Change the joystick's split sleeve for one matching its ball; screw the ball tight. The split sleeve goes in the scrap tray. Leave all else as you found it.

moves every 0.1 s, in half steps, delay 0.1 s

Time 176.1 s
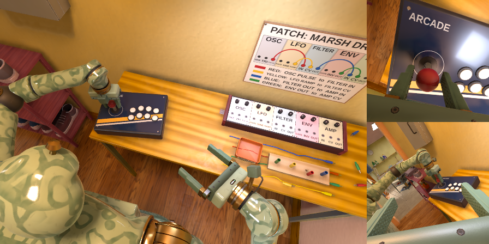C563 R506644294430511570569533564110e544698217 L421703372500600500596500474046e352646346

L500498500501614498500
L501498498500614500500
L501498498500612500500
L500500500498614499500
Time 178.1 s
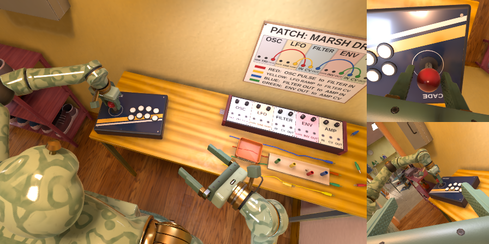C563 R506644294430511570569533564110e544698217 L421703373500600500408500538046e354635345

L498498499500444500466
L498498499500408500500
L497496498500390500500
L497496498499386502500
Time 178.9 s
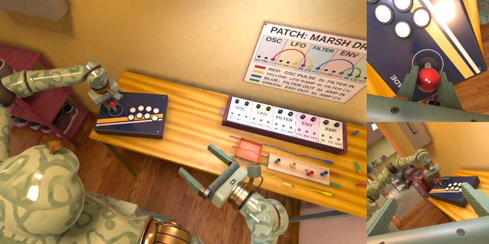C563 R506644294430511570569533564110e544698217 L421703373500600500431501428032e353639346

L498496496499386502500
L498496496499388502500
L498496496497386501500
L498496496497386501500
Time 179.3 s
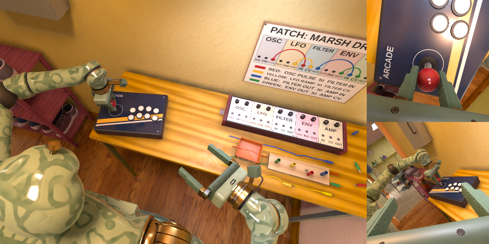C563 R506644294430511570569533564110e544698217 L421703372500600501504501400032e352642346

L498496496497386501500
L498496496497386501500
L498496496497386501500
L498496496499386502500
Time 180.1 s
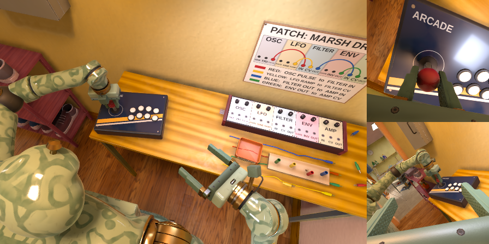C563 R506644294430511570569533564110e544698217 L421703372500600501599500511032e352649346

L498496496499386502500
L498496496499388502500
L497496498499386502500e504528500
L497496498499386502500
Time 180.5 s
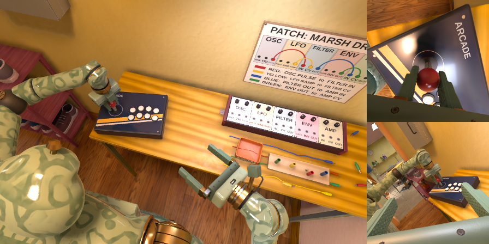C563 R506644294430511570569533564110e544698217 L421703372500600501560499580032e352653346

L497496498499384502500
L497496498499386502500
L497496498499386502500
L497496498497394501500
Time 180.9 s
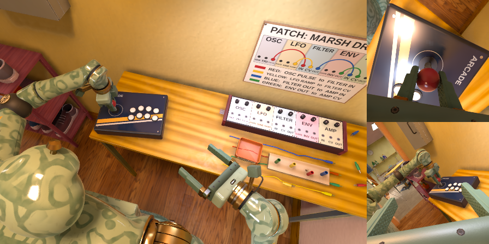C563 R506644294430511570569533564110e545698217 L421703372500600501483499599032e353659346

L497496498498432499500
L497496498500472500500
hold
hold
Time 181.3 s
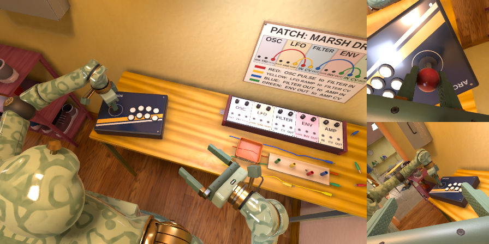C563 R506644294430511570569533564110e545698217 L421703373500600500437500577032e354662346

L497496498498510499514
L497496498498524499500
L497498498500558500500
L499500497500592500500
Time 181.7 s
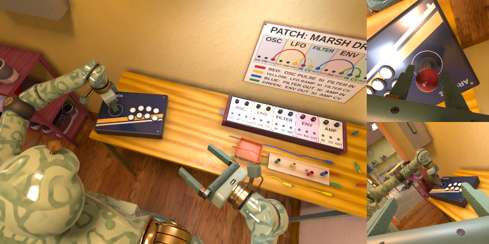C563 R506643294430511570569533564110e544698217 L421702372500600500446500584046e353660346

L501500498500610500500
L500498500498614499500
L500498500499614497500
L500498500501614498500
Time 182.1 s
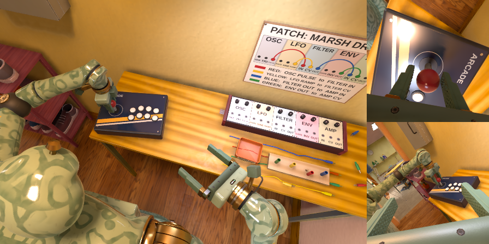C563 R506644294430511570569533564110e544698217 L421703372500600500511500599046e353656346

L498500499501612498500
L498498499500612500500
L501500498500614500500
L501498498501614498500
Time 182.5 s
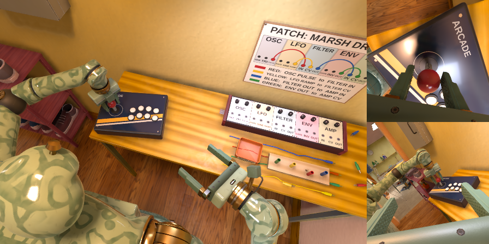C563 R506644294430511570569533564110e544698217 L421703372499600500585501552046e352650347

L500498500501614498500
L498498499501614498500
L500500500500614500500
L501500498500614500500
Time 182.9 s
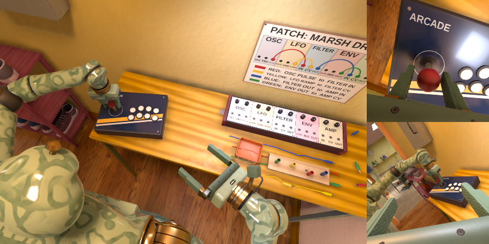C563 R506643294430511570569533564110e544698217 L421703372500600501599500483046e352647346

L501498498498614499500
L498498499499614497500
L498498499501614498500
L500500500501614498500
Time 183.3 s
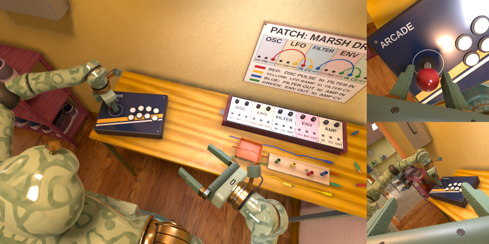C563 R506644294430511570569533564110e544698217 L421703372500600500555500416046e352643346

L501500498500614500500
L500498500500612500500
L498498499501614498500
L498500499501614498500
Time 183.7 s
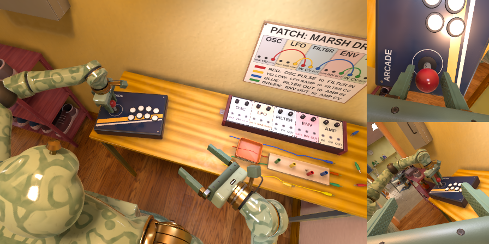C563 R506644294430511570569533564110e545698217 L421703372500600500466500406046e353639346

L498500499500614500500
L501500498500614500500
L501498498500612500500
L499498497500612500500
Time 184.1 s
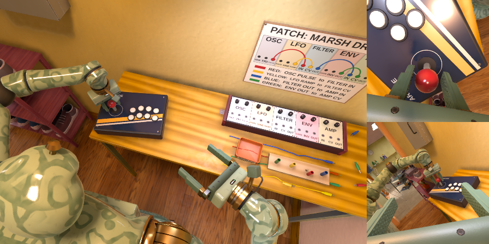C563 R506644294430511570569533564110e545698217 L421703372500600500413500451046e353637345

L500498500500612500500
L500500500498606499500
L500500500498568499500
L498500499500528500500
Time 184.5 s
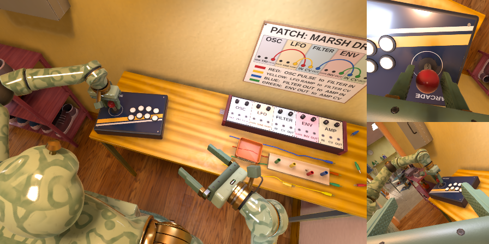C563 R506644294430511570569533564110e545698217 L421703372500600500404500528046e354634345

hold
hold
L501498498500490500460
L501498498500478500460
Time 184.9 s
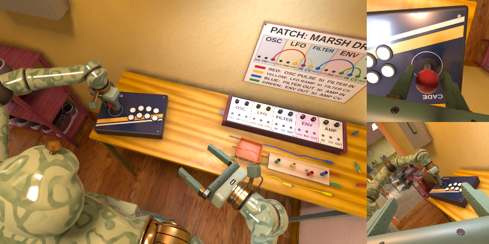C563 R506643294430511570569533564110e545698217 L421703372500600500408500540046e354634345

L501498498500442500467
L501498498500408500500
L501496498500390500500
L501496498500388500500
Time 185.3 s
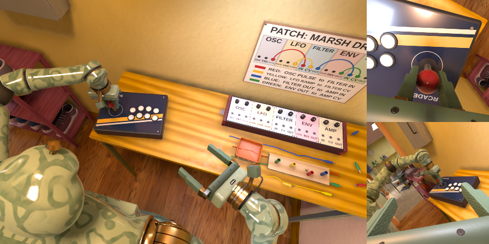C563 R506644294430511570569533564110e545698217 L421703372500600500400500502032e354635345

L501496498500386500500
L500496500499386502500e496520502
L500496500499386502500
L500496500499386502500
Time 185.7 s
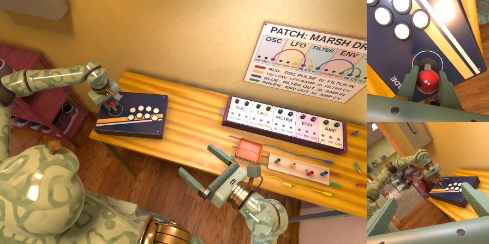C563 R506644294430511570569533564110e545698217 L421703372501600500430501429032e353638346

L498496499499386502500
L498496499499388502500
L498496499499386502500
L498496499497386501500
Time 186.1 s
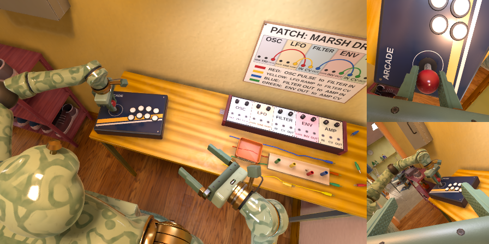C563 R506644294430511570569533564110e545698217 L421703372500600501504501400032e353642346

L498496499497386501500
L497496498497386501500
L498496496499386502500
L498496496499386502500
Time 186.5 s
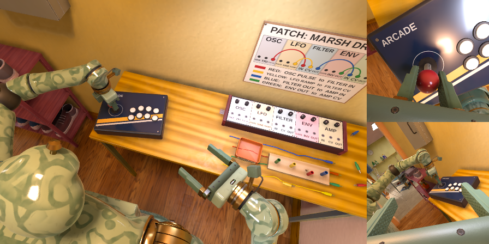C563 R506644294430511570569533564110e545698217 L421703373500600501575500434032e353645346

L498496496500386500500
L498496496500386500500
L498496496499386502500
L498496496499386502500
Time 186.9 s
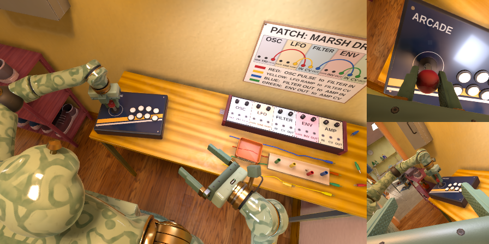C563 R506644294430511570569533564110e545698217 L421703373500600501599500511032e352648346

L498496496499388502500
L498496496499386502500
L498496496499386502500
L498496496499386502500
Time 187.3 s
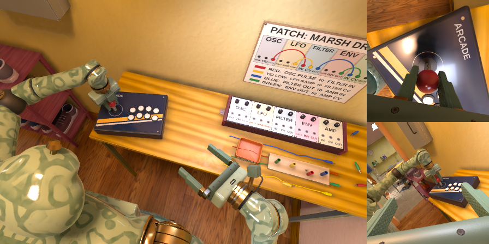C563 R506644294430511570569533564110e545698217 L421703373500600500560500580032e352653346

L498496496499386502500e505528499
L499496495499386502500
L500496496497386501500
L499496497498394499500
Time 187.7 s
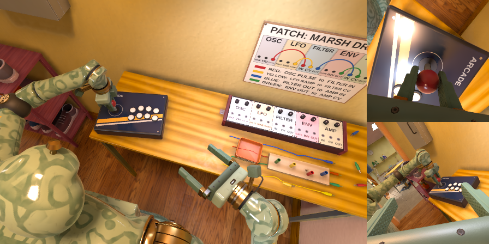C563 R506644294430511570569533564110e544698217 L421703372500600500473499596032e353659346

L499496497500432500500
hold
hold
hold
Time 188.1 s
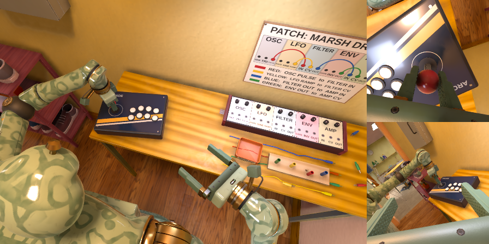C563 R506644294430511570569533564110e544698217 L421703372500600500437500578032e354661346

L499496497500508500514
L499496497500522500500
L499496497498556499500
L498500499498588499500
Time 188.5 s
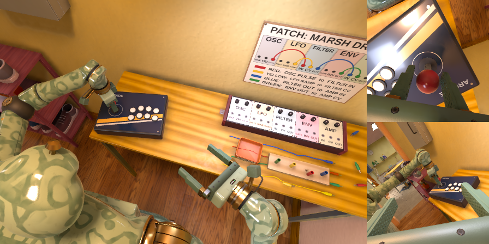C563 R506644294430511570569533564110e544698217 L421702372500600500442500582046e353661346

L499502502500606500500
L500500500501608498500
L500498500501610498500
L500498500500610500500
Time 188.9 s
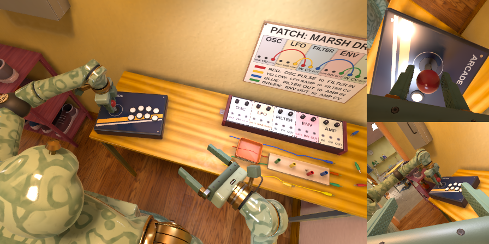C563 R506644294430511570569533564110e544698217 L421703372500600500508500600046e353656346

L500500500500610500500
L501500498500610500500
L501498498501608498500
L500498500499608497500
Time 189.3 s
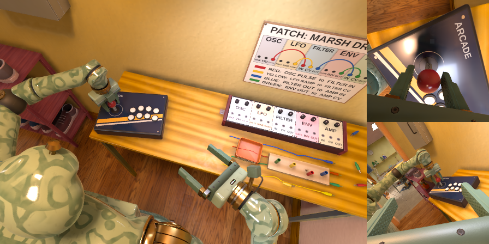C563 R506644294430511570569533564110e544698217 L421703372499600500576501565046e352651346

L500498500499608497500
L500500500500608500500
L500498500501610498500
L500500500501608498500
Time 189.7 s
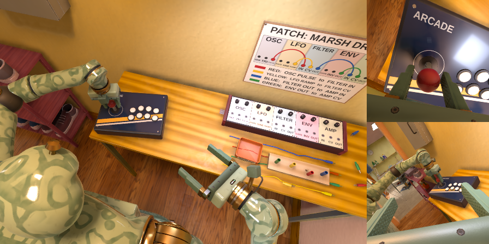C563 R506644294430511570569533564110e544698217 L421703372500600500600500492046e352647346

L498498499501610498500
L501498498500610500500
L501498498500608500500
L500500500500600500500
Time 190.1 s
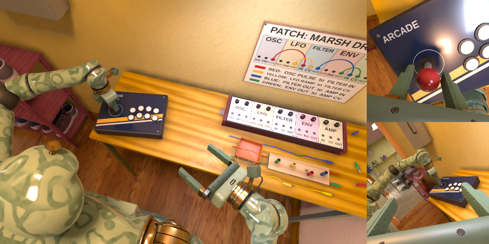C563 R506643294430511570569533564110e544698217 L421703372500600500564500423046e352643346

L500500500501566498500
hold
L498498499
hold
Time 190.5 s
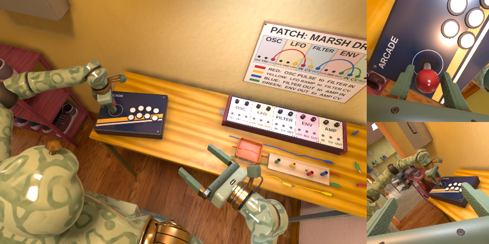C563 R506644294430511570569533564110e544698217 L421703372500600500521500402046e353641346

L500498500500500500500
hold
L500500500500496500460
L498500499500488500460
